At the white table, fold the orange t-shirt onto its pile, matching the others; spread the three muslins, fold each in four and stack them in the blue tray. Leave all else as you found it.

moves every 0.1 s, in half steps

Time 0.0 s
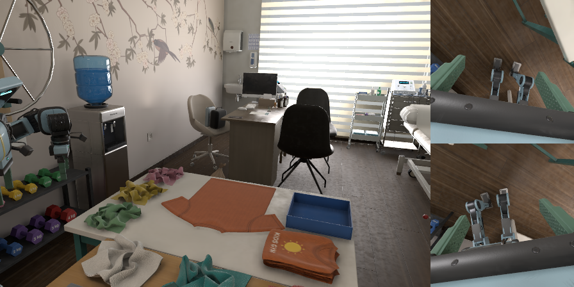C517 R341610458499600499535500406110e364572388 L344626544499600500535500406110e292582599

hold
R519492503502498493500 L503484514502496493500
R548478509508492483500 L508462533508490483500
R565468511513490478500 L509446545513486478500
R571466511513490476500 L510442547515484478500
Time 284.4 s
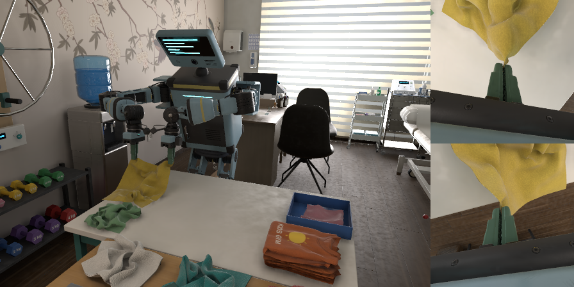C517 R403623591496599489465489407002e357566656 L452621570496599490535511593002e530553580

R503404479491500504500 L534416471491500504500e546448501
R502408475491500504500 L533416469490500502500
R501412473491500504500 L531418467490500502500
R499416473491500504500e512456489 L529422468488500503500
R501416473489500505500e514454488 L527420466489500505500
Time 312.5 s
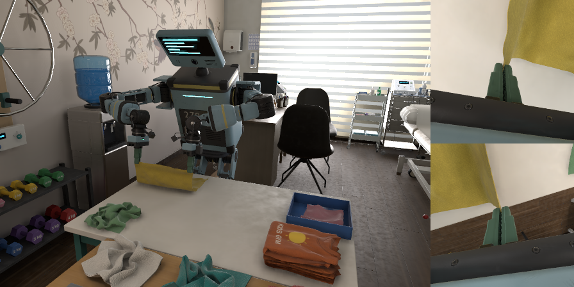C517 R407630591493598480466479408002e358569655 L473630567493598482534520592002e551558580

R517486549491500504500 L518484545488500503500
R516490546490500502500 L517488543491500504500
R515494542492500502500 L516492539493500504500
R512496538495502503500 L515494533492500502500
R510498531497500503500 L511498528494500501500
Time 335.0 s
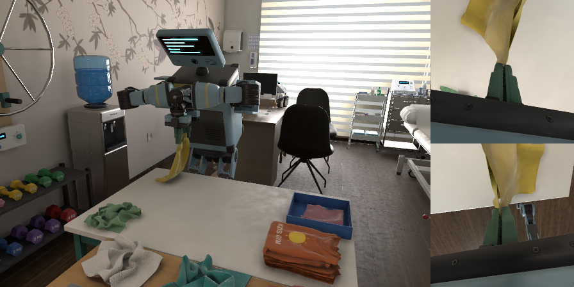C517 R463602613498600494403499526002e390559630 L457602586501600504597500474002e534545581

R472444505498488500500e473438517 L484444500498488500500
R472446505499488502500 L485446500498488500500
R474448504499488502500 L489448499498488500500
R474454502499486502500e478462518 L491452498499486502500
R475456500499478502500e479450522 L497454497497478503500
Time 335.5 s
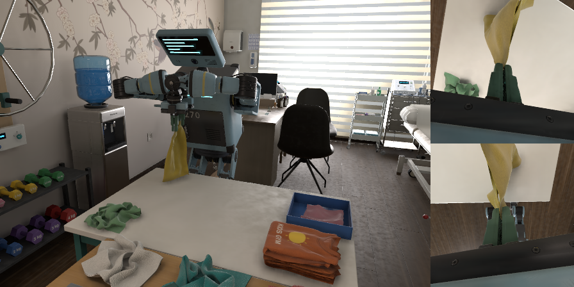C517 R455588614498600492401499514002e383546634 L454588586499600502599501486002e531537583

R477458500497470503500e481460521 L501458496497470503500
R476458496495468505500 L505458495497468505500
R476460494495468505500 L506460492495468505500
R477466491495468505500e486474518 L508466492495468505500
R479468491495468505500e485464522 L508466492495468505500
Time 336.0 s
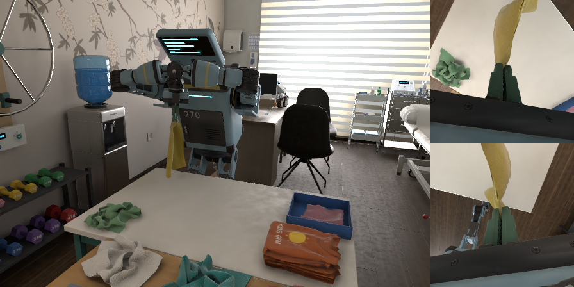C517 R449577612497599487401495485002e379538639 L455577584495600497599505515002e534531585

R481470490495468505500e488474517 L511470493497468503500e515474509
R483474490497468505500 L511474493497468503500
R483478488497468505500 L509480494495466505500
R482484486498468507500 L509486494496466507500
R483486488496466509500e491484513 L507486496498466507500
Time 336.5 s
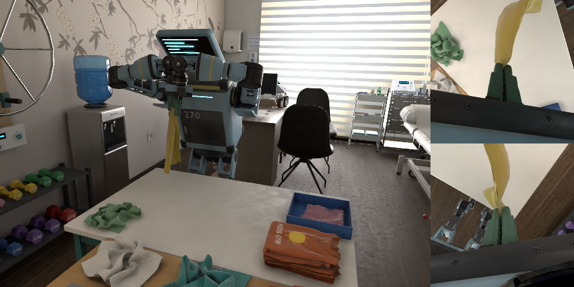C517 R444570609497599483411490455002e376534643 L457570583492599492589511545002e538526587

R484488487496466509500e491476515 L508486500498466507500
R484488487498468507500e492486510 L511488503498468507500
R486490485498468507500e492496510 L511490503498468507500
R485492483498468509500 L509494504498468507500
R488492484498470509500 L509492504498470507500
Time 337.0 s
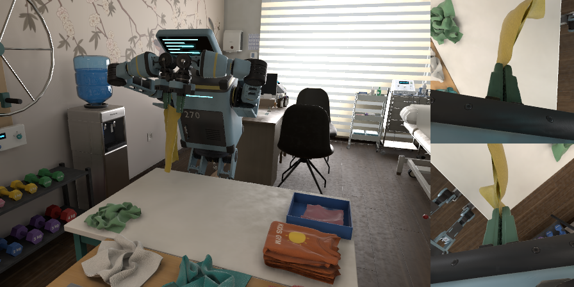C517 R440567605496598480430483430002e374532645 L460567584489598486569517570002e542522588

R488492484498472507500 L510490506498472507500
R488494484498474507500 L510494508500474506500
R490494486498476507500 L508496508500474506500e514488507
R490496486497476505500 L508498508500476506500e513484509
R490498486497478505500 L510498508499478504500
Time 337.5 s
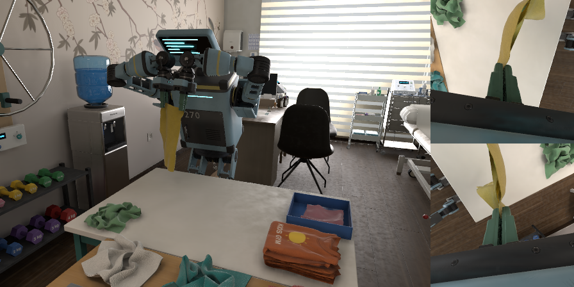C517 R437565601496597477451478416002e373533645 L462566585487597482548522585002e546519590

R492498485497480505500 L508498506499478504500
R493498487499480504500 L508498506499480504500
R493500489499482504500 L508498506499484504500
R496500493 L505500503499490502500
hold
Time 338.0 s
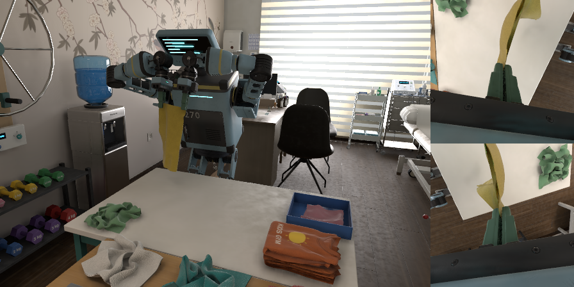C517 R436565598496597475466475409002e373534645 L464565587486597479533525591002e548518591

R498500500500500502500
hold
hold
hold
hold
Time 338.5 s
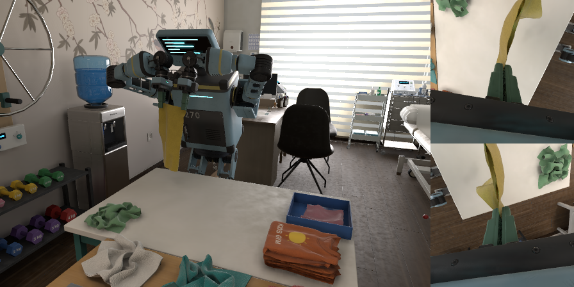C517 R435565598496597475466475409002e373534645 L464565587486597478533525591002e548518591

hold
hold
hold
hold
hold
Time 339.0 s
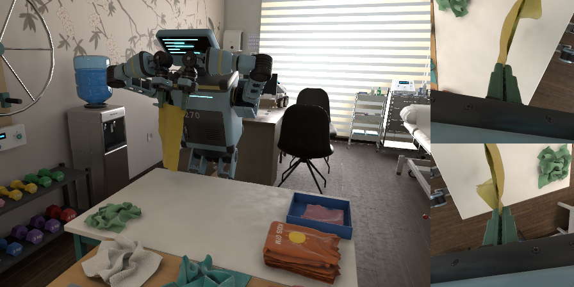C517 R435565598496597475466475409002e373534645 L464565587486597478533525591002e548518591

hold
hold
hold
hold
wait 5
B500501500
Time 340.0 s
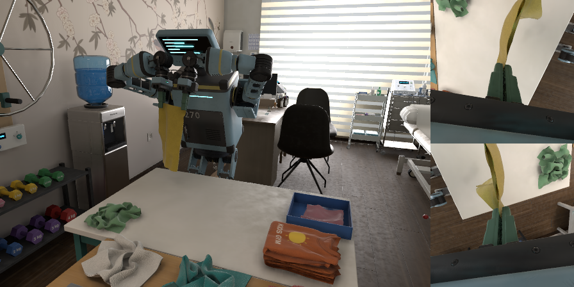C517 R435565598496597475466475409002e373534645 L464565587486597478533525591002e548518591

B500503500
B500505500
B500508500
B500510500
B500512500
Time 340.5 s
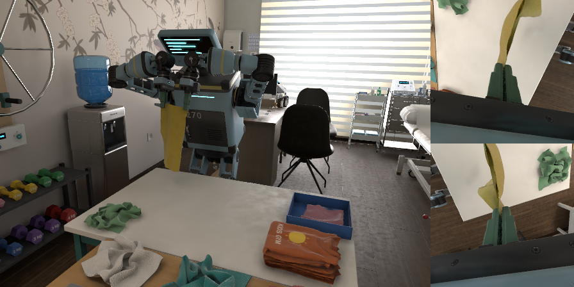C517 R438565597496597475466475409002e376534644 L467565586486597478533525591002e551518590

B500513500
B500515500
B501518500
B501520500
B500521501
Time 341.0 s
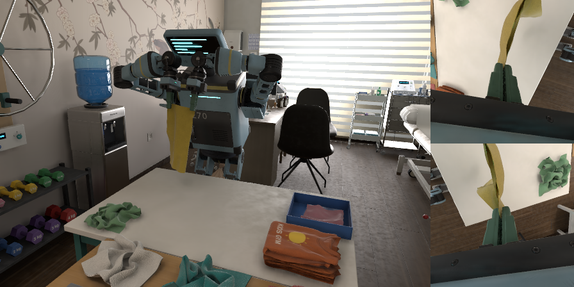C517 R447565593496597475466475409002e384534641 L475565583486597478533525591002e560517587

B500523501
B500525500
B500526500
B500528500
B501529500
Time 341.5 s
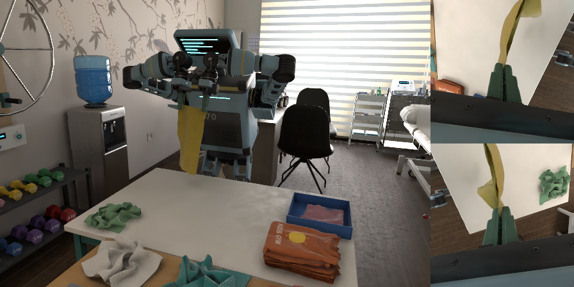C517 R460565589496597475466475409002e397534636 L489565578486597478533525591002e573518582

B501531500
B501532500
B500533500
B500534501
B500536501
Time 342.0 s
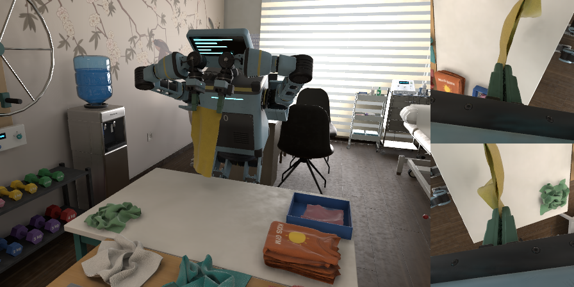C517 R477565582496597475466475409002e414534629 L505565572486597478533525591002e590518576

B501537500
B501538500
B500538500
B500538500
B501539501
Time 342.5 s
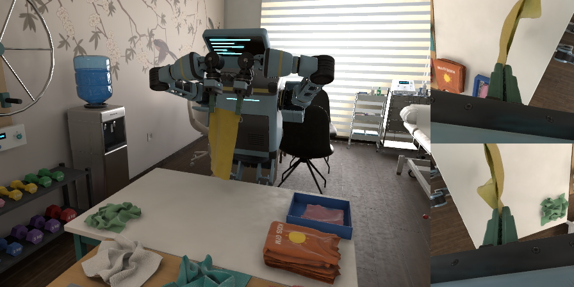C517 R496565575496597475466475409002e434534622 L525565564486597478533525591002e609518569

B501540501
B500540500
B500540500
B501540500
B501540500
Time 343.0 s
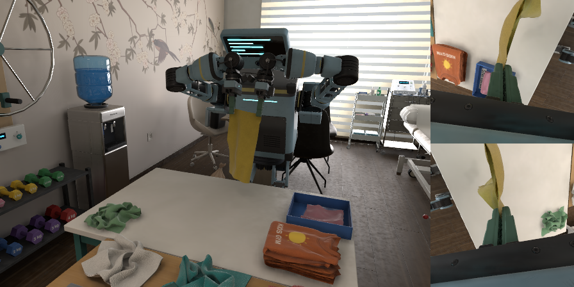C517 R517565567496597475466475409002e454534614 L546565557486597478533525591002e630518561

B500540501
B500540501
B501540500
B501539500
B500538500
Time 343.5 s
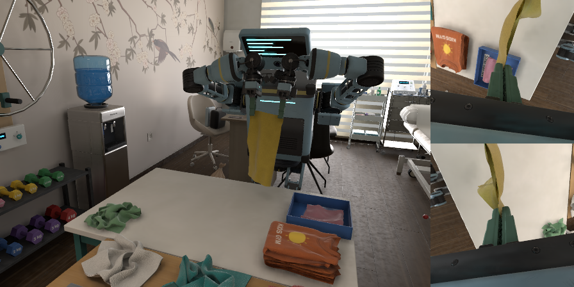C517 R538565559496597475467475409002e475534606 L567565549486597478533525591002e651517553

B500538500
B501537500
B501536501
B500535501
B500534500
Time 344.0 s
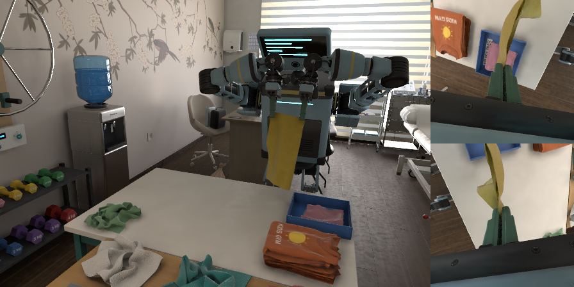C517 R557565552496597475467475409002e494534599 L586565542486597478532525591002e670518547

B500533500
B501532500
B501530500
B500529500
B500527501
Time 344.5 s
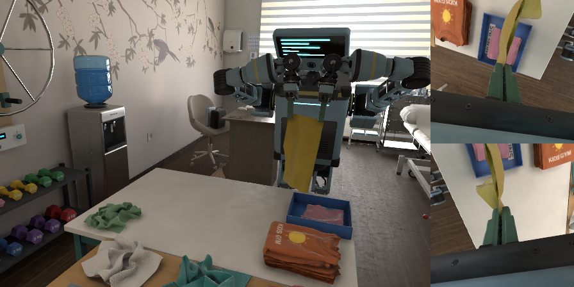C517 R573565546496597475467475409002e510534593 L602565536486597478532525591002e686518541

B500525501
B500524500
B501522500
B501521500
B500519500
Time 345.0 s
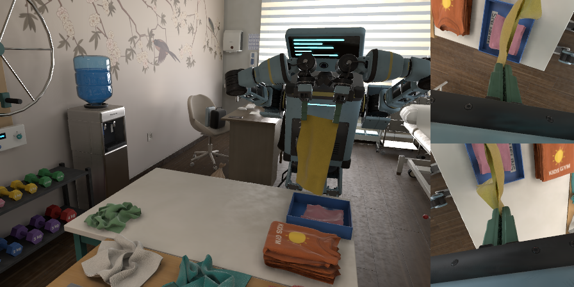C517 R585565542496597475467475409002e522534589 L614565531486597478532525591002e698518536

B500517500
B500514500
B500512500
B500511500
B500509500
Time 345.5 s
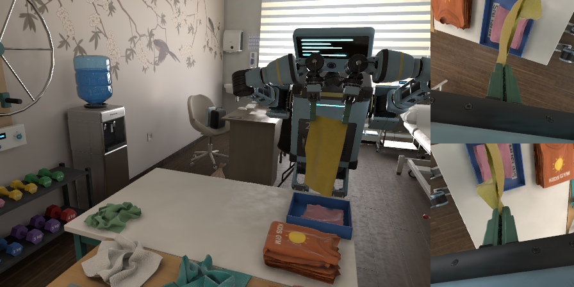C517 R592565539496597475467475409002e530534586 L621565529486597478532525591002e705518534

B500507500
B500504500
hold
hold
hold
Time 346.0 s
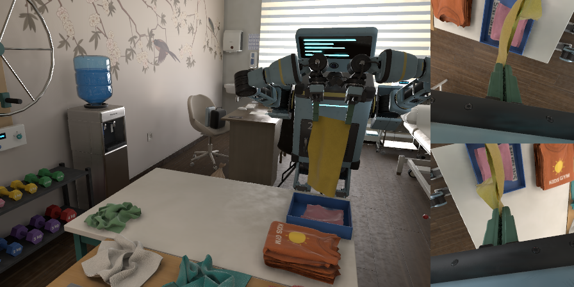C517 R594565539496597475467475409002e531534585 L623565528486597478532525591002e707518533

hold
hold
R500500500 L500500500
hold
hold
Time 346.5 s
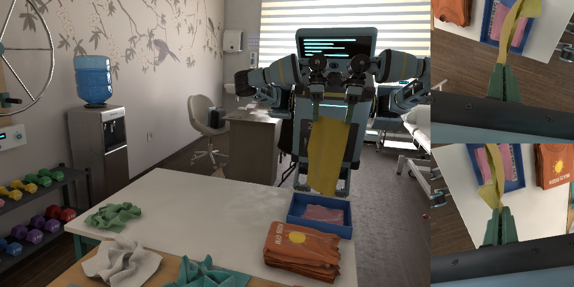C517 R594565539496597475467475409002e531534585 L623565528487597478532525591002e707517533

hold
hold
hold
hold
hold
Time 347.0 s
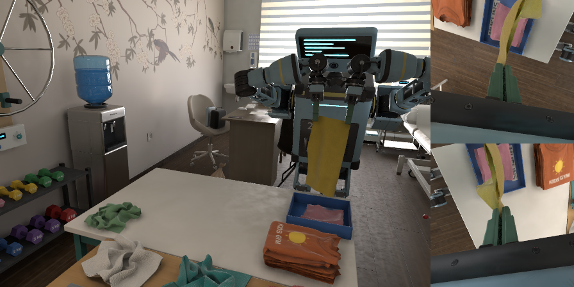C517 R594565539496597475467475409002e531534585 L623565528487597478532525591002e707517533

hold
hold
hold
hold
hold
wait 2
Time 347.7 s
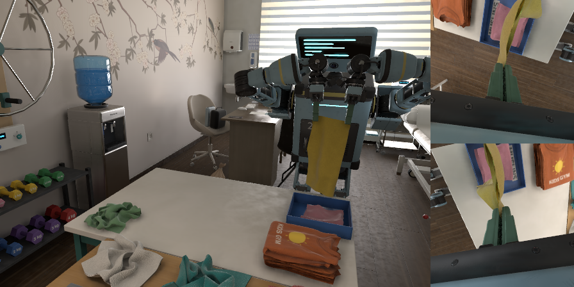C517 R594565539496597475467475409002e531534585 L623565528487597478532525591002e707517533

R502508493500492502500 L507508502500492502500
R507518486501484504500 L514518505501486504500
R509524479501480506500 L518524506503480503500
R511528477501478506500 L518526506503476505500
R511530477501476506500 L516530506503474505500
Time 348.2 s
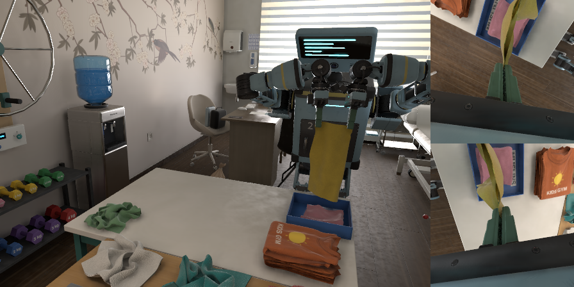C517 R596571534496597476483476405002e533537583 L627571530486597478516524596002e710519533

R509532479501474506500 L516532504503474505500
R507534480501476506500 L511534501501476506500
R503534481501480506500 L508534498501480506500e508506498
R501534481501486504500 L505534495501486504500
R500532484500490502500 L502532493500490502500
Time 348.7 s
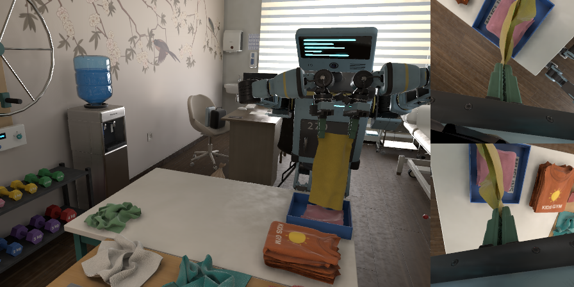C517 R598580529497597477502477403002e536542579 L629580529486596477496523597002e713521532

R498530484 L502532491
R495528487 L498528490
R493524487500504500500 L496522484500504498500
R491518488500506500500 L494520483
R491516490 L493516481500504498500
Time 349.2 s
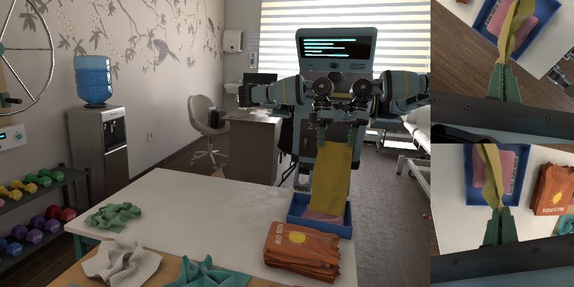C517 R597587525497597477501477403002e536546578 L628587526486596477497523597002e712525529

R492512492498504500500 L494512483500504498500
R495506495
R498502499500502500500 L500502498
hold
hold
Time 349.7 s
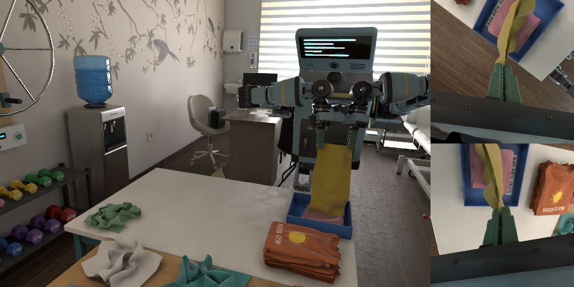C517 R596588524497597477500477403002e535548578 L627588524486596477498523597002e711527529

hold
hold
hold
hold
hold
hold
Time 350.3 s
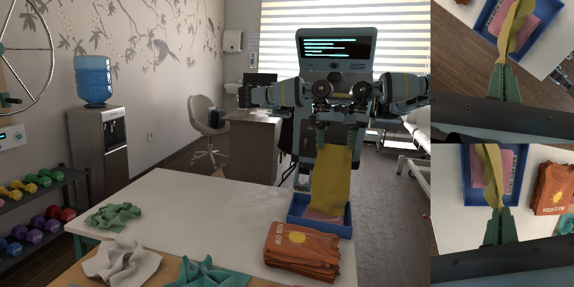C517 R596588524497597477500477403002e535548578 L627588524486596477498523597002e711527529

hold
hold
R499488504500502500500 L500488502500502500500
R500478508500504500500 L501478504500504498500
R501472510500504500500e501478504 L503472505500506498500
R501472514500506500500 L504474507500506498500e504482509
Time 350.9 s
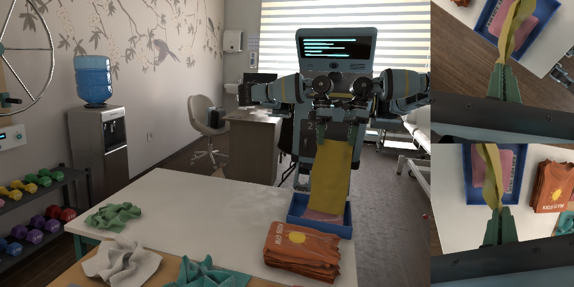C517 R596584526496597477498476403002e535545579 L627584525486596477502523597002e711525529

R502478518500506498500 L504476509500506498500
R503484522500506498500 L505482513500506498500
R503488528500508498500 L507490519500508498500
R504492534500510498500 L508494523499508496500
R504496534500510500500 L508496523499508496500
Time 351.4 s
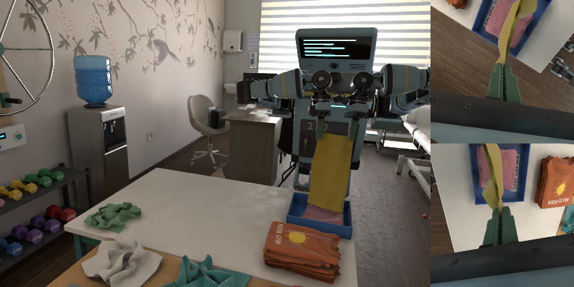C517 R598580533497597476490476404002e534543581 L629580530486596477509524597002e712522531

R503498530500508500500 L505500521500508498500
R504502526500508498500 L506504517500506498500
R503506522500508498500 L505506513500506498500
R501506518500506500500 L503506512500506498500
R500506515500504500500 L502506508500504498500
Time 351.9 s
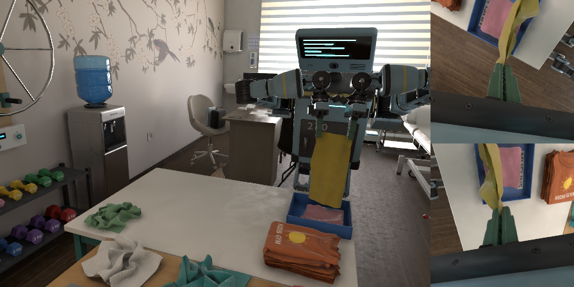C517 R599581539496597475484475404002e532543582 L630581534486596477515525596002e713522531

L501504504
R499502502502502500500 L500502502501502498500
hold
hold
hold
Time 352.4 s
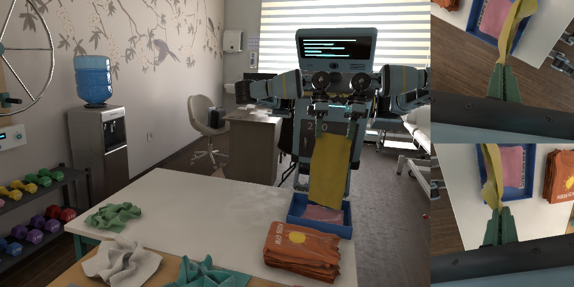C517 R599582540497597476483476404002e532543582 L630581534486597478516524596002e712522531

hold
hold
hold
hold
hold
hold
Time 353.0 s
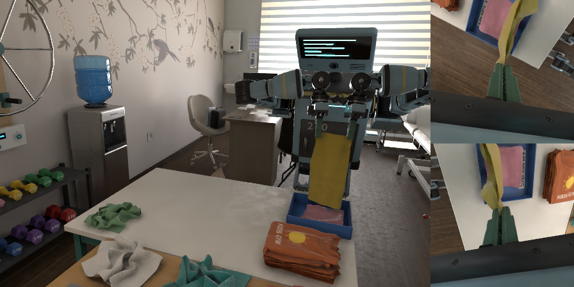C517 R599582540497597476483476404002e532543582 L630581534486597478516524596002e712522531

hold
hold
R497504497500502500500 L499506494
R494508493 L497510488498502499500
R493512489500504500500 L494514483
R492516485 L493516481500502500500
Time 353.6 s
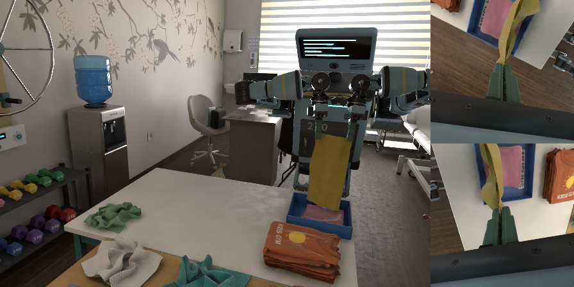C517 R598583538497597476482476405002e532544582 L629583532487596477517525595002e712523530

R490520484500504500500 L493518479500504498500
R489522482500506500500e498506500 L492522475500504498500
R488526478498506499500 L489526472500506498500
R488528476498506499500 L488530468500506498500
R487534474500506498500 L487536466500506498500e488514493
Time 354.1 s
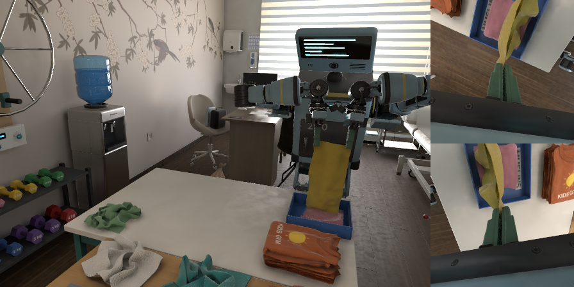C517 R596590533496597475478475406002e531547582 L626589526487597478522524595002e710528528

R486536470500508500500 L487538464498506499500e486514493
R484538471500508500500 L484538463498506499500
R484538469500506498500 L484540461500506498500
R483540467500506498500 L483540459500506498500
R485540467500506498500 L483540459498506499500
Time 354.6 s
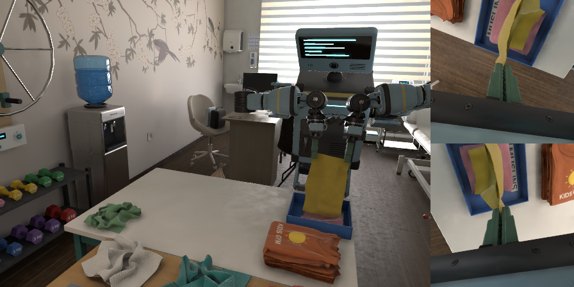C517 R592600525496597476472476407002e531553581 L622600516487597479527524593002e705534525

R485538467498506499500 L485540458498506499500
R485538467498506500500 L485538458500504498500
R485536467500506500500 L484536461500504498500
R485536467 L484536463
R486532468 L487534464
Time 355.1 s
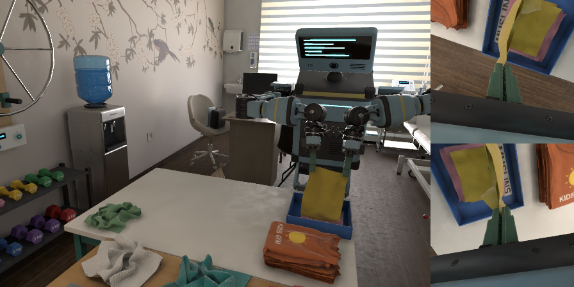C517 R588610516496597475468475409002e533559579 L618610505487597479532524592002e700541523

R489530472500502500500 L488530468498502500500e485514498
R489526474 L489528472
R490524476498502499500 L491524473
R490524478 L492524477
R491518482500502500500 L493518479500502498500
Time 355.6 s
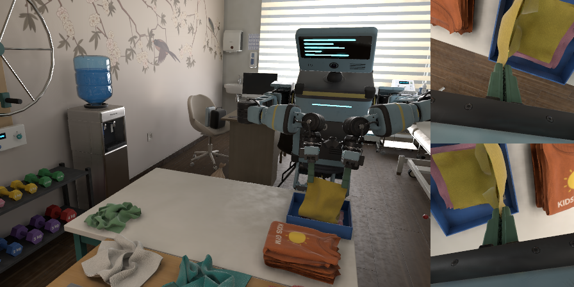C517 R586617509496597475466475409002e535563578 L615617498486597479532525591002e696546522

R496510491 L497510488
hold
R500500500 L500500500
hold
hold
hold
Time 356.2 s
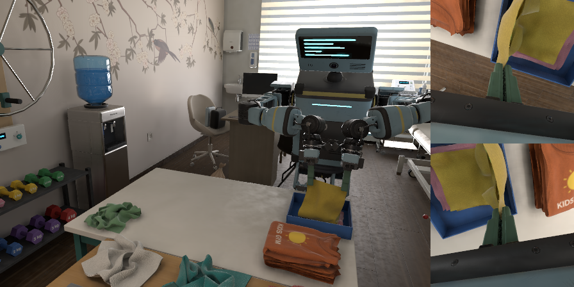C517 R585618507496597475466475409002e536564577 L614618496487597479533525591002e695547522

hold
hold
hold
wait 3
R502506508 L504504507
R504510516e491498506 L506510515
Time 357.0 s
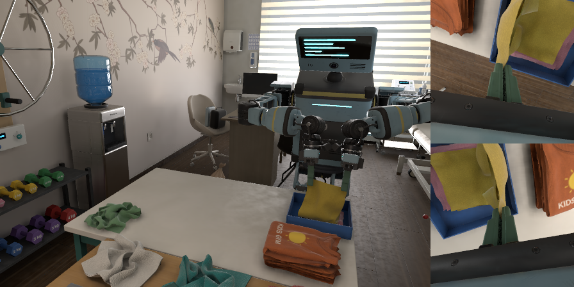C517 R585619508496597475466475409002e536564577 L615619498487597479533525591002e695547522

R507514521498500500500 L507516521498500500500
R508516523 L510518522
R509522527498500500500 L510520524498500500500
R509524529 L509524527
R510528531498500500500 L510530531498500500500
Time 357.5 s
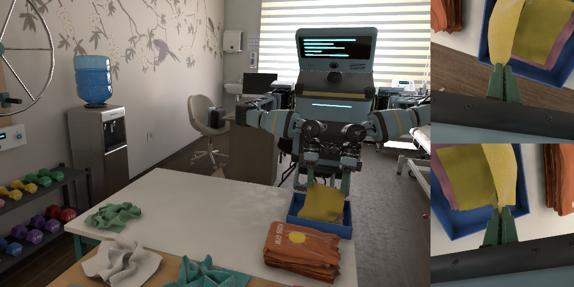C517 R588624515496596473466473410002e533566579 L617625504486596477533526591002e698548522

R510532531498502500500 L512534532496500501500e506506499
R510538532499502502500 L513538534e506506499
R511540534497500503500 L513540534499500502500
R512542532496500501500 L512542532496500501500
R512544530496500501500 L512544530496500501500
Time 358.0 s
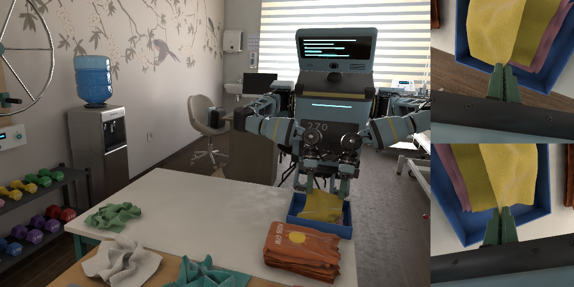C517 R591635524494595470466470411002e531572582 L620635514485595474533530590002e699552521

R509542527e500518506 L509542527
R508540525496500501500e499516504 L510540524498500500500
R507536521 L509538520496500501500
R506538517498500500500 L509538518496500501500
R505530511497500503500 L505528511
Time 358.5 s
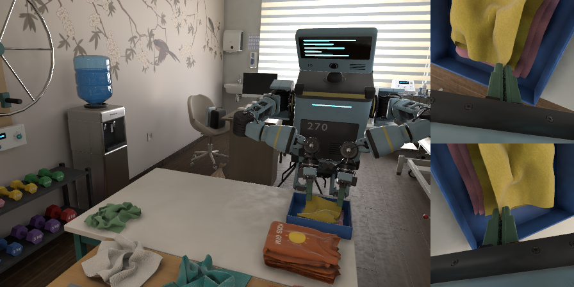C517 R593646530494594467466467412002e531578583 L622646519484594471532533589002e699558521

R503528512 L505528511498500500500
R502524510498502500500 L504524509e494510501
R502518508 L502520508498500500500
R501510504 L500510502
hold
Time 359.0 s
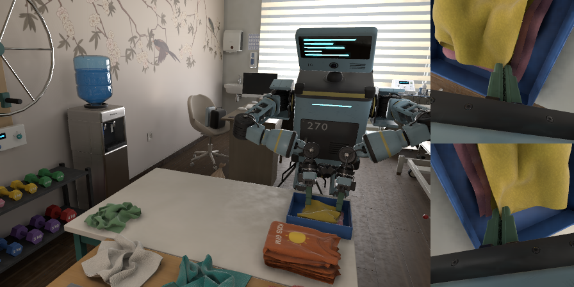C517 R594651532493594466466466412002e531581584 L623651521483594470532534588002e698562521

hold
R500500500 L500500500
R500500502500500500514 L500500502500500500515
R501498506 L503498505
R503494512 L505494511
hold
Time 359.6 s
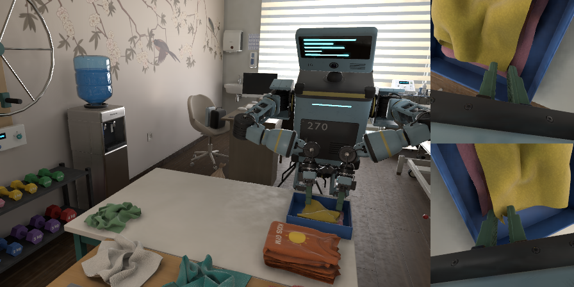C517 R594650533493594466466466412016e531581584 L624650523483594470532534588017e698561521

hold
R500500500 L500500500
hold
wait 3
R503500505506500499500 L501500506505500497500
R505500511514498497500 L505500511513500495500
